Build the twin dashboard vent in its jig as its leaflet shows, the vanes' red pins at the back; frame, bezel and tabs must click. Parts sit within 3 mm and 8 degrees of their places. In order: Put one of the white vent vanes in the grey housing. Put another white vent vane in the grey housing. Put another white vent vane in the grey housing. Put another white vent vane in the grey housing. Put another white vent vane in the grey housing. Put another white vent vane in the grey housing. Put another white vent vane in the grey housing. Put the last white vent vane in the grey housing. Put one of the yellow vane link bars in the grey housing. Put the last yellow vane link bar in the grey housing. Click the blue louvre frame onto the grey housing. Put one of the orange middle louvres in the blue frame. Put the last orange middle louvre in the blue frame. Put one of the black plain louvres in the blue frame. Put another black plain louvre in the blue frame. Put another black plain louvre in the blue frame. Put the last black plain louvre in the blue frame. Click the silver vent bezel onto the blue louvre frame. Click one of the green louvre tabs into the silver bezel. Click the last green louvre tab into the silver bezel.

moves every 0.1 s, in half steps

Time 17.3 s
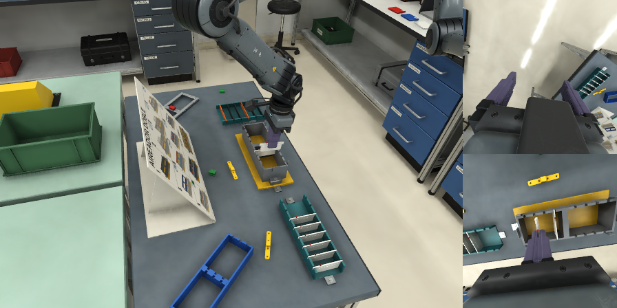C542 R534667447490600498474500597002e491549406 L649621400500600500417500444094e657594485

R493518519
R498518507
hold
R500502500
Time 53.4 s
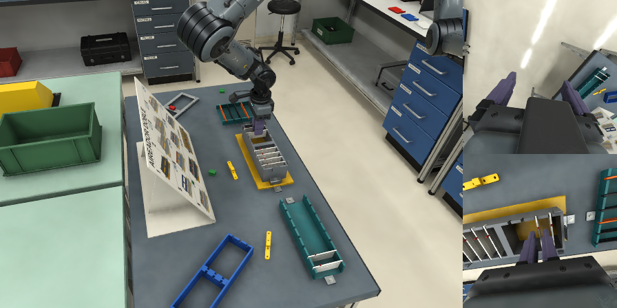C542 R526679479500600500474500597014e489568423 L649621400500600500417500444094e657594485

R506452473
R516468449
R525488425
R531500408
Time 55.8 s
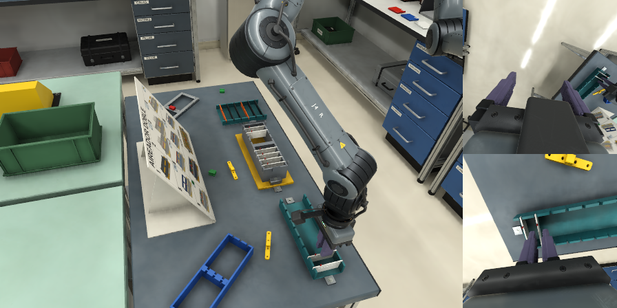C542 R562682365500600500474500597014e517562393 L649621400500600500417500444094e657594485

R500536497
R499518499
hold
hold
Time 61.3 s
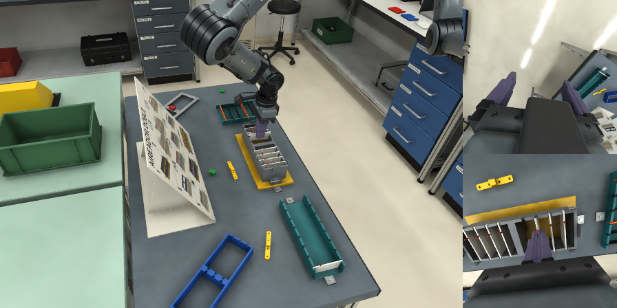C542 R527679474492600497473501596002e491568419 L649621400500600500417500444094e657594485

R497518500504500486500
R499512499503500492500
R499506499502500496500
hold
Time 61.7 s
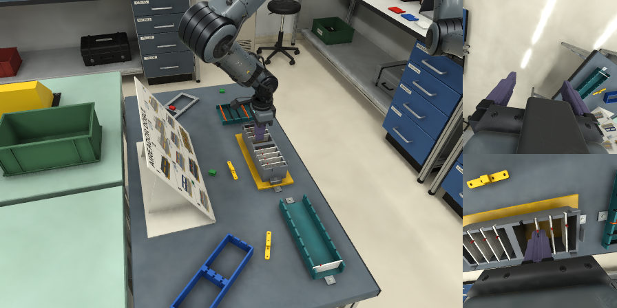C542 R527681474500600500474500596002e490567419 L649621400500600500417500444094e657594485

hold
R500502500500500500512
hold
hold
hold
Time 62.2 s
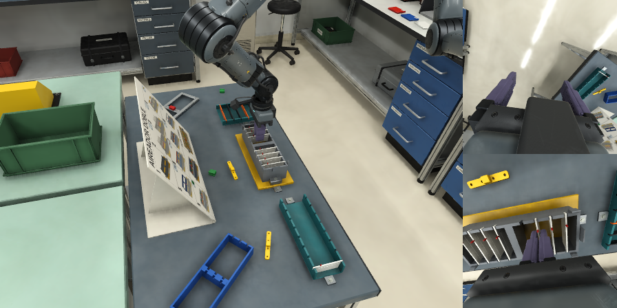C542 R527681474500600500474500596006e490567419 L649621400500600500417500444094e657594485

hold
hold
R500496500
R500486500
R500472497
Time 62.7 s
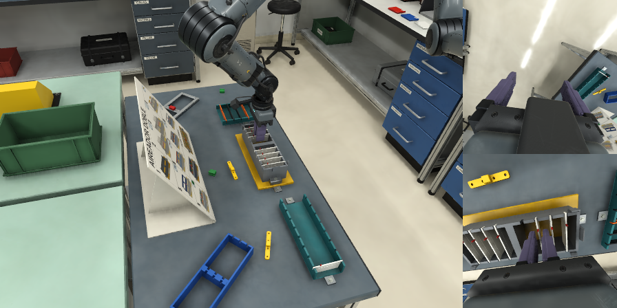C542 R527680474500600500474500596014e490566419 L649621400500600500417500444094e657594485

R502458490
R506454479
R512466460
R519484437
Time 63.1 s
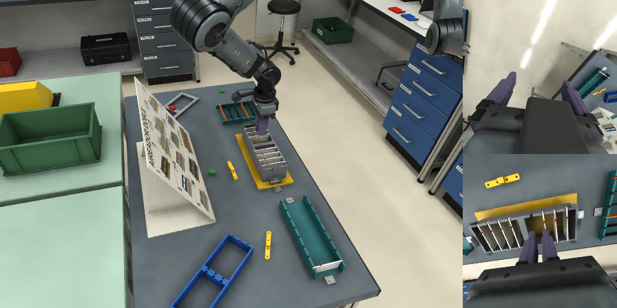C542 R529672469500600500473500596014e487559417 L649621400500600500417500444094e657594485

R526498418e502458466
R531504406
R533506401
R530506404
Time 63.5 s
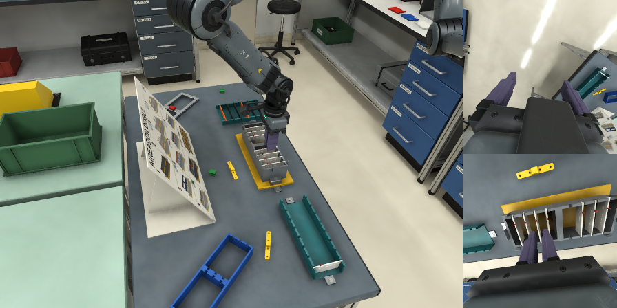C542 R535672449500600499474501596014e488551410 L649621400500600500417500444094e657594485

R530506404
R532506403
R532506403
R530506404
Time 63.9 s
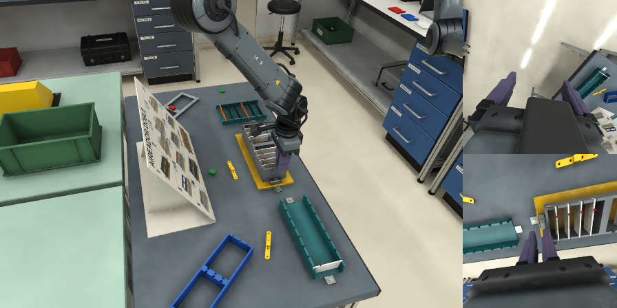C542 R542673427500600500474500596014e490548406 L649621400500600500417500444094e657594485

R530506404
R530506401
R533506401e531508475
R532506403e534508472
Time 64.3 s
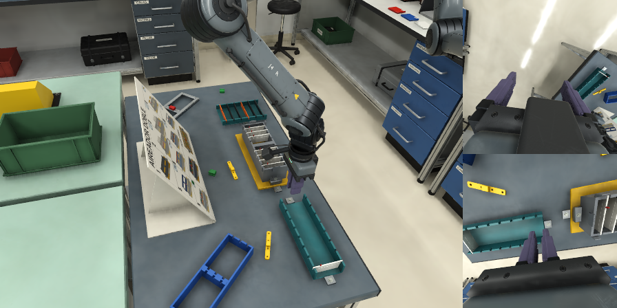C542 R549675406500600500474500596014e496550401 L649621400500600500417500444094e657594485

R532506403
R530506404
R532506403
R532506403
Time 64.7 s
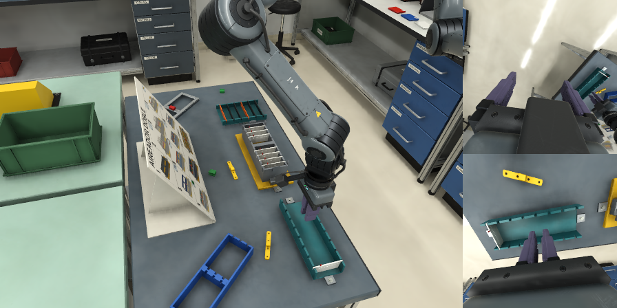C542 R555676384500600500474500596014e504553396 L649621400500600500417500444094e657594485

R532506403
R531506406
R528510417
R521520433
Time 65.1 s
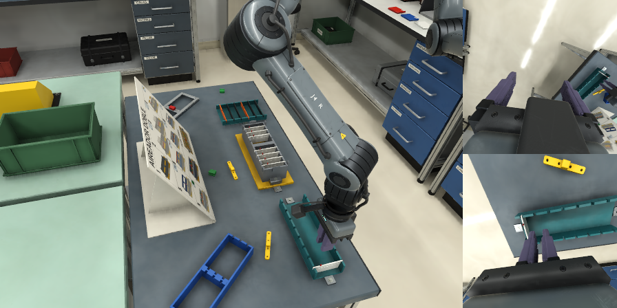C542 R562678364500600500474500596014e515557391 L649621400500600500417500444094e657594485

R514536458
R507548478e544526496
R502544493
R500530497
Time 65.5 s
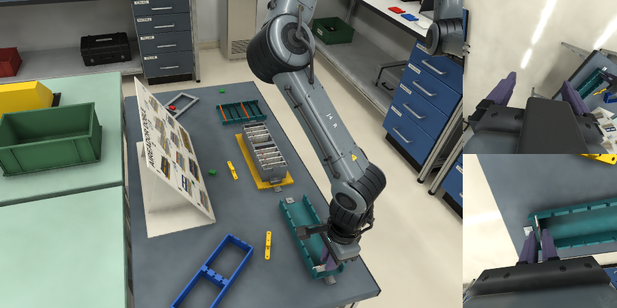C542 R564686357500600500474500596014e525563390 L649621400500600500417500444094e657594485

R497516500
R499506501
hold
R500500500
R500500500500500500486
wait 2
